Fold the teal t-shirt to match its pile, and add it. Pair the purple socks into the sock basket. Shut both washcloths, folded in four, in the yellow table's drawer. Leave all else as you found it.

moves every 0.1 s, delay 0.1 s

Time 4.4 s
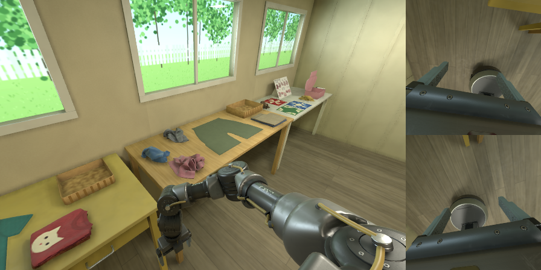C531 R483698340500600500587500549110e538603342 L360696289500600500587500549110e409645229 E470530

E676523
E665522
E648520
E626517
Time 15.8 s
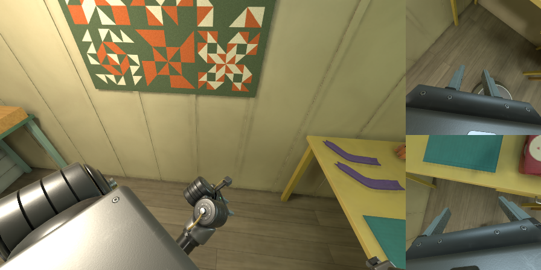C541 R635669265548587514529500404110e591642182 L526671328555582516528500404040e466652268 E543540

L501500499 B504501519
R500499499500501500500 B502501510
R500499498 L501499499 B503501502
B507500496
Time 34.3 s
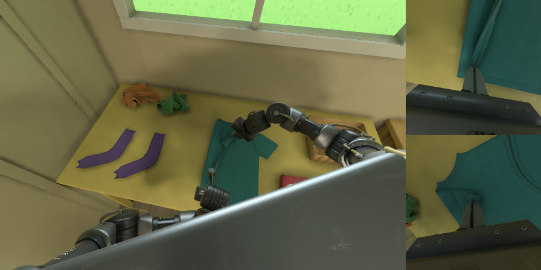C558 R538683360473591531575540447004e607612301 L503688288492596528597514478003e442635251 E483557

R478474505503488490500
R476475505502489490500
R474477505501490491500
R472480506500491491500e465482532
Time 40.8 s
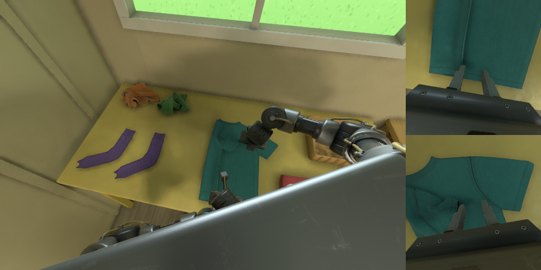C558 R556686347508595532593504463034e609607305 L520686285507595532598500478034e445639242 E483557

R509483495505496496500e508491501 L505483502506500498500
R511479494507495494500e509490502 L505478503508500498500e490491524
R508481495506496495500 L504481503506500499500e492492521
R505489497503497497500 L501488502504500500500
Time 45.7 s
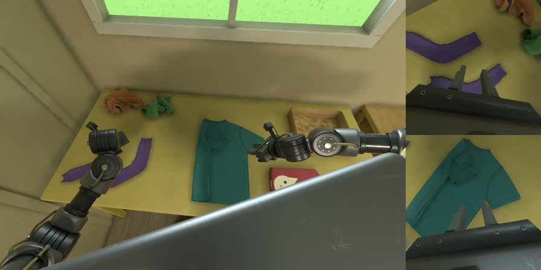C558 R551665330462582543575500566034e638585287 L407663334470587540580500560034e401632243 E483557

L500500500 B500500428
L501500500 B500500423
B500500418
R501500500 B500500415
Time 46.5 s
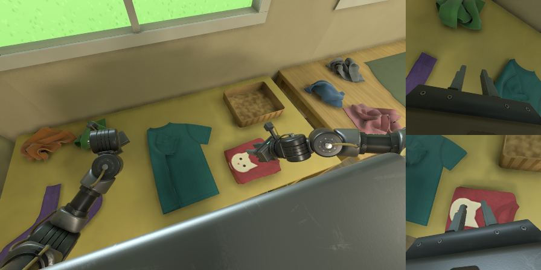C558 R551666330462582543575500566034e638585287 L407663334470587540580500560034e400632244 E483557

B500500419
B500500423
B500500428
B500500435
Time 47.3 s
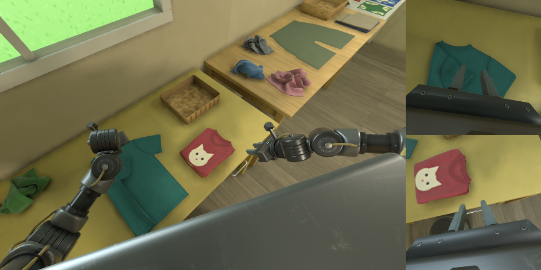C558 R551665330462582543575500566034e638585287 L407663334470587540580500560034e400632244 E483557

B500500476
R498500500 L498500499 B500500487
hold
hold
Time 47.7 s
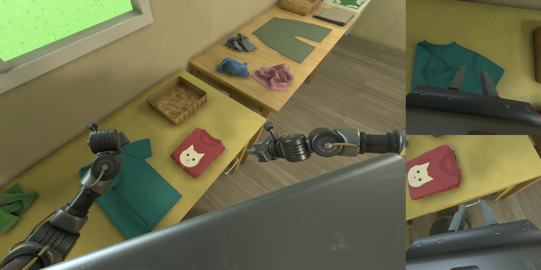C558 R551665330462582543575500566034e638585287 L407663334470587540580500560034e400632244 E483557

hold
hold
hold
E506501
E527503
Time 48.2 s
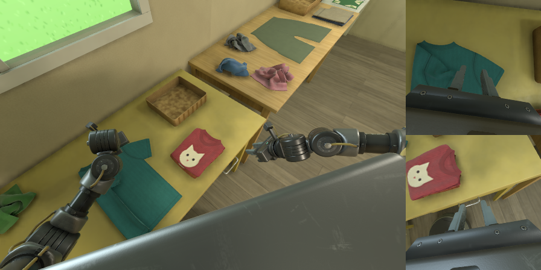C558 R551665330462582543575500566034e638586287 L407663334470587540580500560034e400632243 E483557

E558506
E587509
E600510
E590509
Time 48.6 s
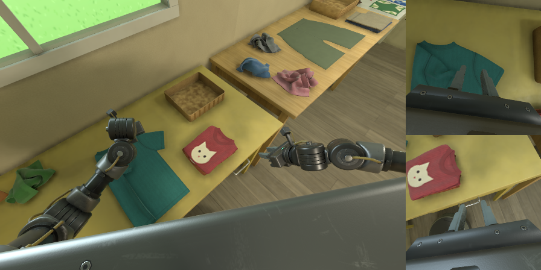C559 R569665319471582549586500552034e646585261 L428663349478587545590500544034e405632261 E493558

E561506
hold
hold
hold
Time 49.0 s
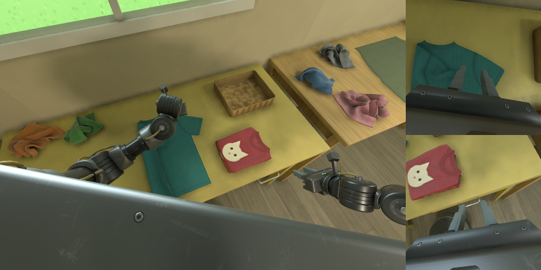C561 R594664294487582556597500523034e650584215 L469662365492587550599500515034e420631288 E511560

hold
hold
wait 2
Re497506494
Re494513488
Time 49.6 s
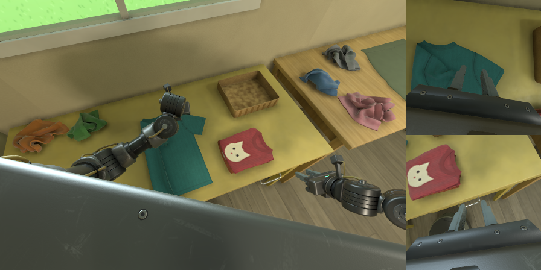C561 R595664293488582556598500522034e650584213 L471662365493587550599500514034e421631289 E512560

Re491517484
Re490519484
Re488521483
Re486523483
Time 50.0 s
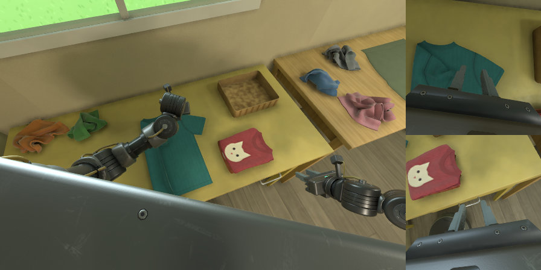C561 R595664293487582556598500522034e647590208 L471662365493587550599500514034e421631289 E512560

Re483525483
Re480527483
Re477529484
Re474531486
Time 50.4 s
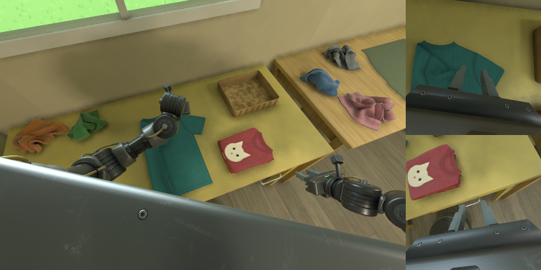C561 R595664293487582556598500522034e641600201 L471662365493587550599500514034e421631289 E512560

Re470533488
Re467533491
Re465533494
Re463533498
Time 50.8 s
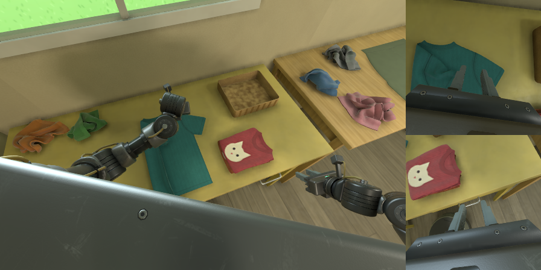C561 R595664293487582556598500522034e629613196 L471662365493587550599500514034e421631289 E512560

Re461533502
Re460531506
Re460528510
Re471519509
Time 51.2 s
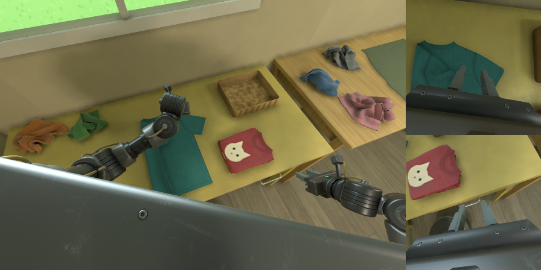C561 R595664293487582556598500522034e613626196 L471662365493587550599500514034e421631289 E512560

hold
hold
hold
hold
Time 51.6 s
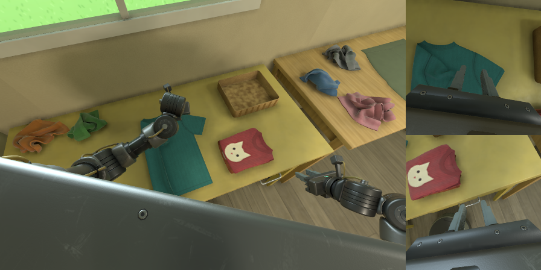C561 R595664293488582556598500522034e606631198 L471662365493587550599500514034e421631289 E512560

R498500502
R494499506501500500500
R488499511502500501500e497503505
R482499516503500501500e497503507
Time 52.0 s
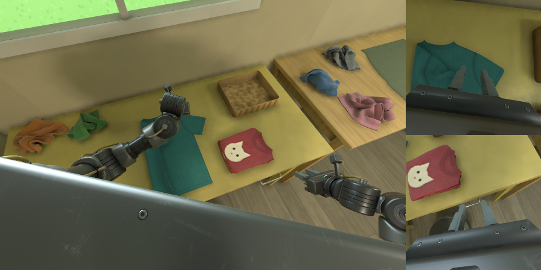C561 R594664294488582556598500522034e606631199 L471662365493587550599500514034e421631289 E512560

R477499521504500502500e496504510
R470498525505500502500e493506513
R464498527505500502500e491507515
R458497528505500503500e490507517
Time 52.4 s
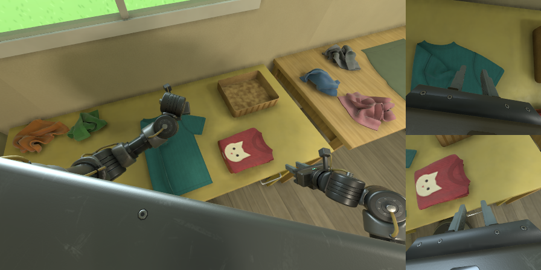C561 R585664302486578560598501522034e604633203 L471662365493587550599500514034e421631289 E512560

R453496529504500503500e489507521
R450496527504500503500e488506522
R446497523503500503500e487506522
R443498518501500503500e487506523
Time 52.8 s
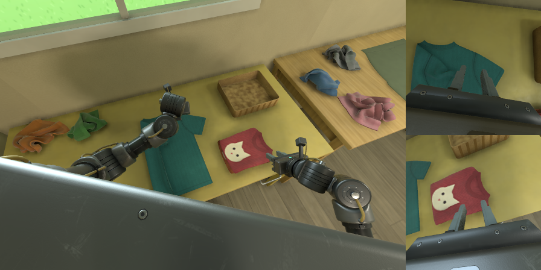C561 R567663314483574565598503522034e600635212 L471662365493587550599500514034e421631289 E512560

R442498513e486505524
R442500507499499502500e486504525
R442502500497499501500e486503525
R445504494496499500500e487502525
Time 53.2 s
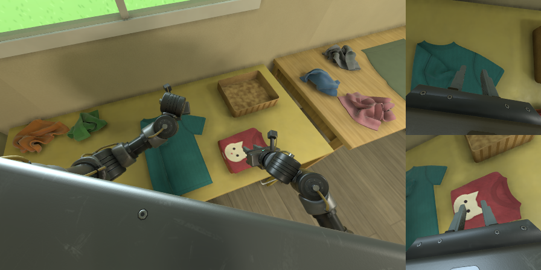C561 R544662320481574565597506522034e594638221 L471662365493587550599500514034e421631289 E512560

R449506488494498499500e487501525
R453508482494497498500e487501524
R458509478493497498500e488500522
R462511473492497497500e487499520
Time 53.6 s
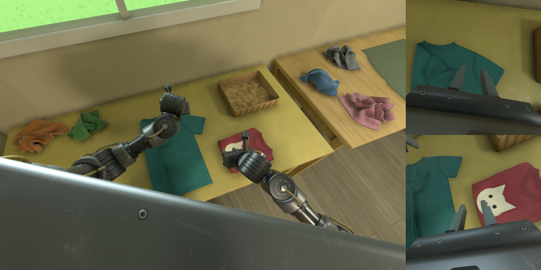C561 R523664316481579559597506524034e590638232 L471662365493587550599500514034e421631289 E512560

R469511473493497496500e488498519
R474512471493497496500
R481512471493497496500
R487510475494497496500e492499512
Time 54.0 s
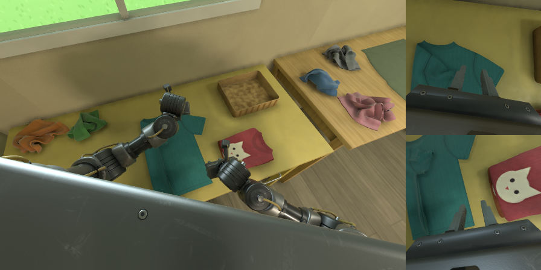C561 R510669305482585550596504528034e585637240 L471662365493587550599500514034e421631289 E512560

R490510477494497496500
R493508481495498496500
R495506486497499497500
R497504490498499498500e498498506
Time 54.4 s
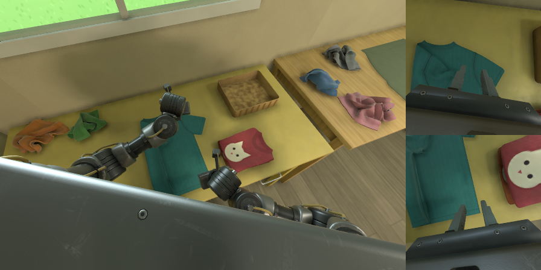C561 R505673296485590542595501531034e583637244 L471662365493587550599500514034e421631289 E512560

Re498499502
R500501498
hold
hold
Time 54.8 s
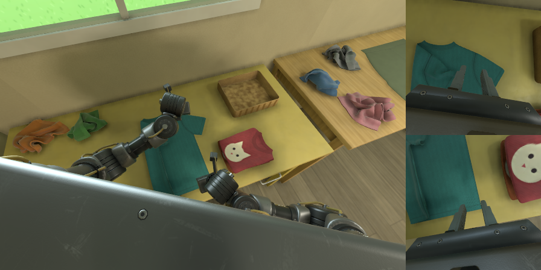C561 R504674294487591540595500532034e582636246 L471662365493587550599500514034e421631289 E512560

hold
hold
hold
R501500499
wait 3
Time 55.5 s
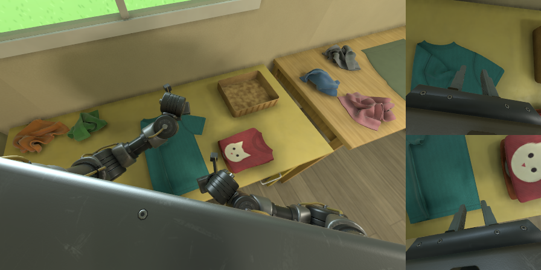C561 R505674293487591540595500532034e583636246 L471662365493587550599500514034e421631289 E512560

R499501500499500500500 L508504503499501500500
R499504501498500499500 L518508506497502500500
R498507501497500499500 L531513509494504499500
R498509502497500499500 L539517512493506499500
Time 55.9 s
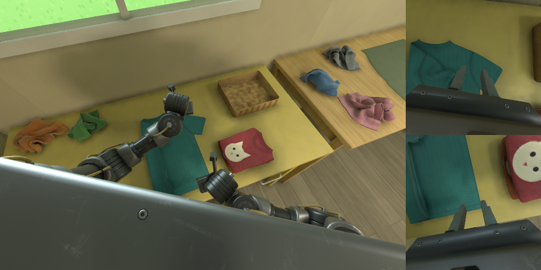C561 R505675294487591539595500532034e581637244 L475664367494588547599500512034e426632289 E512560

R497511501496500499500 L543523513491507499500
R497513501495500498500 L540527513490508500500
R498517501494500497500 L533533510490510500500
R499519501493500497500 L525537508491511500500
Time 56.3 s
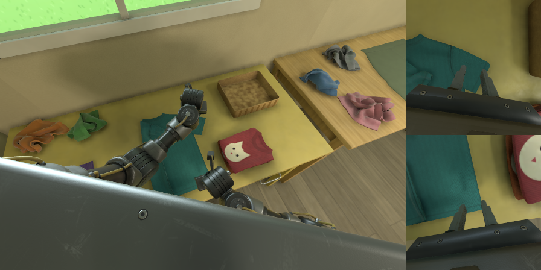C561 R503680294489594533595500532034e574640238 L491674372499593536600501502034e448631289 E512560

R500518500494500498500 L515535504492510499500
R499514499495500499500 L508527502494508499500
R500508499497500499500 L503515501
R500502500
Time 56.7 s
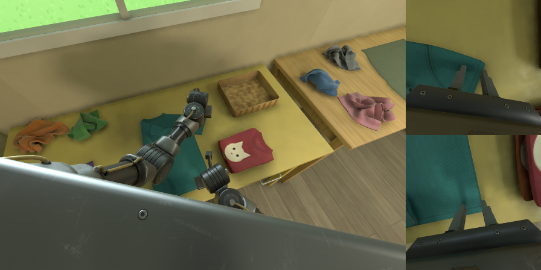C561 R503687294491597525595500532034e566642232 L497687373503597526599500489034e460628290 E512560

L500500500
hold
hold
R500503500 L500503500
R500505500 L500505500
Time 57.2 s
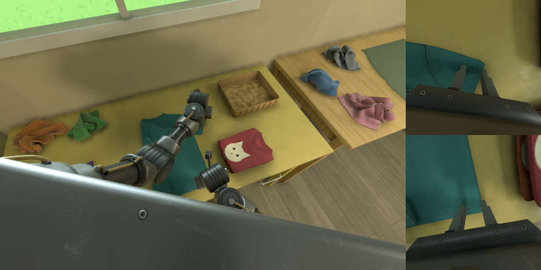C561 R503687294492597524595500532034e565642232 L498687373503597526599500489034e461627291 E512560

R500507500 L500507500
R500506500 L500506500
L500504500
R500502500500500500497 L499502500500500500497
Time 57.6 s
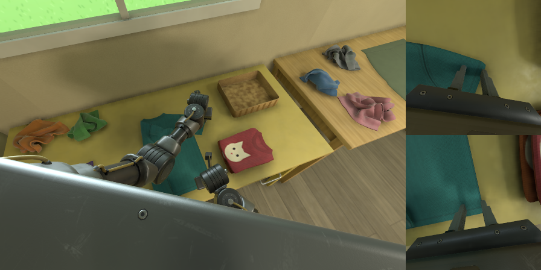C561 R503690294492597524595500532034e565642230 L498689373503597526599500489034e462627291 E512560

R500502500
hold
hold
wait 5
R500501500500500500497 L499502500500500501497
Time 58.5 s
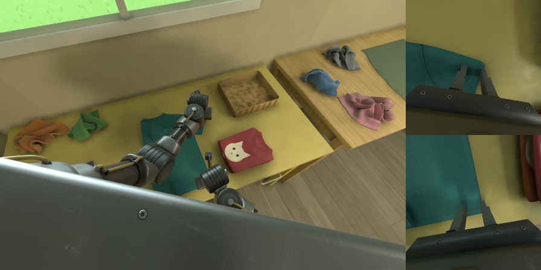C561 R503690294491597524595500532031e564642230 L498689373503597526599499489031e462627291 E512560

R499501500500500500492 L498502500500500501492
R498501500 L497502500
R498501500500500499497 L497502500499500500497
R498501499 L497502500
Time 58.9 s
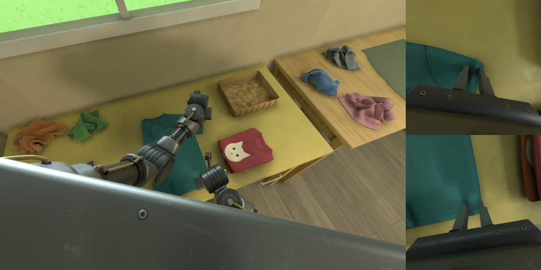C561 R502689294491597524595500532020e564642230 L497689373503596526599500489021e461627291 E512560

R498501500500500500496 L497502501500500500495
R498501500 L496502500
R498501499500500500495 L496502500500500500496
R498501499 L497502500
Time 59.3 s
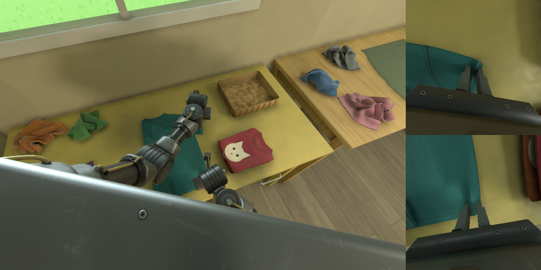C561 R502689294491597524595500532012e564642231 L496689373503596526599500488012e461628291 E512560

R498501500500500500497 L497502500500500500497
R498501500
R498501499500500500497 L497502500500500501497
R498501499 L497502500
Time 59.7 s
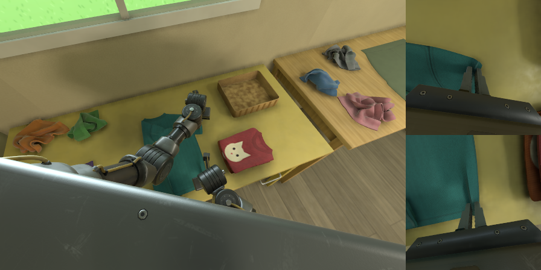C561 R501689294491597525595500532005e564642231 L496689374504596526599500488005e460628290 E512560

R498501499 L497501500
R498501499 L497501500
R498501499
R498501500500500500490 L498501499499500500490
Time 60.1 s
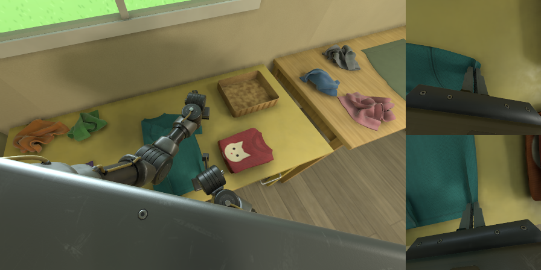C561 R500689293492597525595500532004e564642232 L495689374503596526599500488005e460628290 E512560

R499501500
hold
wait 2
Le496501500
Le490502502
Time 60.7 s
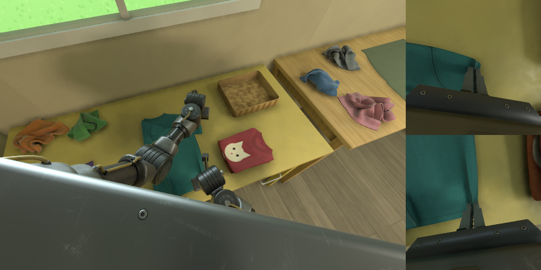C561 R500689293492597525595500532004e564642232 L494689374503597525599500488004e460628290 E512560

L500501501e485501505
Le483500507
L500501501500500499500e484499508
Le485497509
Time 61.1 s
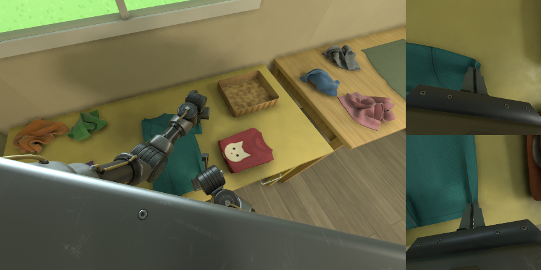C561 R500689293492597525595500532004e564642232 L494689374502597526599501488004e455628293 E512560

Le486495511
Le487493513
Le488492515
Le489490517
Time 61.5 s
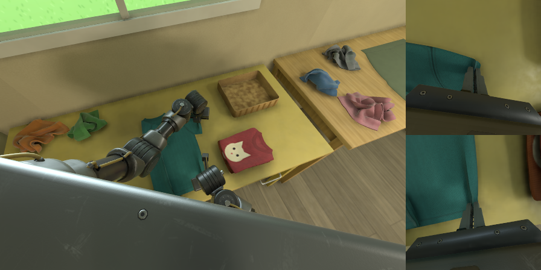C561 R500689293492597525595500532004e564642232 L494689374503597526599500489004e449627297 E512560

Le489488518
L500501500e490486519
Le491484520
Le493483521
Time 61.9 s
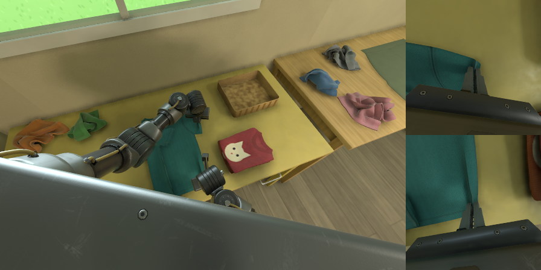C561 R500689293492597525595500532004e564642232 L494689374503596526599500488004e445622304 E512560

Le494482521
Le495480521
Le497479521
R499500500 L499499500500499500500e497482517
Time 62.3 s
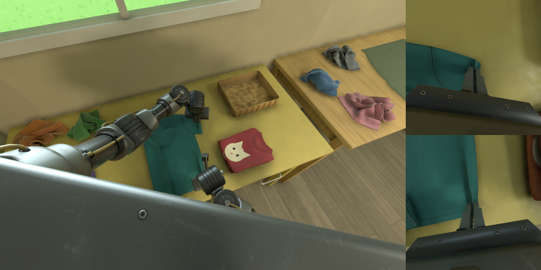C561 R500689293492597525595500532004e564642232 L494689374503596526599500489004e442615312 E512560

R499498500 L497494499500497499500
R499496499501500500500 L496486499500495497500
R498493499502500499500 L493478497500493496500
R497492499503500499500 L491473496501491496500
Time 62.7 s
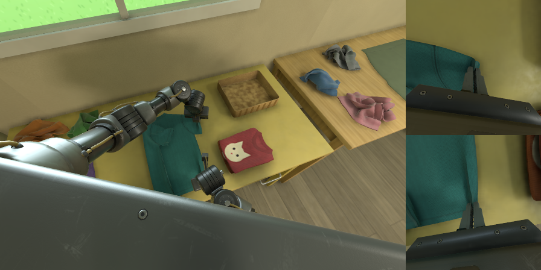C561 R500689293492596525595500532004e564642233 L493687373504596526600498492004e439611315 E512560

R496491499503500500500 L489472496501490496500
R496492498503500500500 L487474496501490495500
R496492498 L485475496501490495500
R495493498502500499500 L484477495501491495500
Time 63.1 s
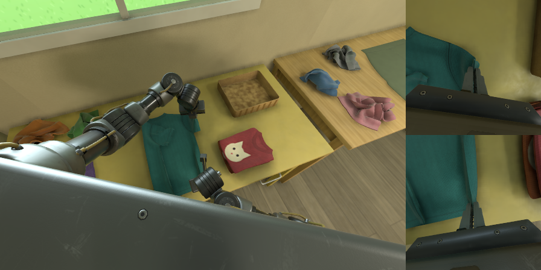C561 R498685293493595529595498532004e568640239 L489676372506596528600492505004e434613314 E512560

R494493498502500500500 L483478496501491495500e480493504
R494494498502500499500 L480481494501492495500e465478515
R493495498502500499500 L477485492500492495500e459476514
R493496498 L474490489499491494500e460484505
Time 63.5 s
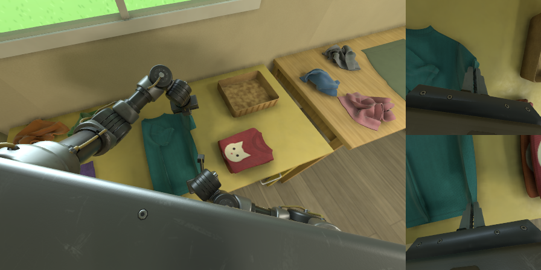C561 R496683292494595532595496532004e569639244 L482667370510594532597484517004e425611315 E512560

R493497497501500499500 L473492489499491494500e464491498
R492497496 L473493490499492494500e466495493
R492498497501500498500 L474496490499492494500
R492500497 L473500491499491494500
